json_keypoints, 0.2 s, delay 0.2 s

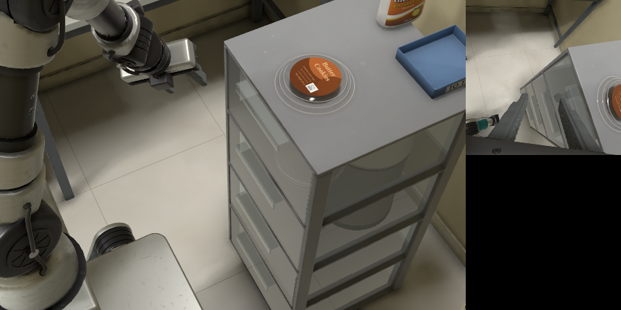R 399 274 276, 42 27 -86, 86 -42 29, 56. Camera 87 -554 1269, 26 52 -81, 89 -46 -1
{"arm": {"points": [348.3, 240.9, 379.5, 366.5, 289.7, 264.8, 431.9, 257.7, 286.9]}}

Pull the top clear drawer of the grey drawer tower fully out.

{"arm": {"points": [322.9, 275.9, 330.1, 370.7, 293.1, 214.9, 427.0, 268.1, 259.7]}}
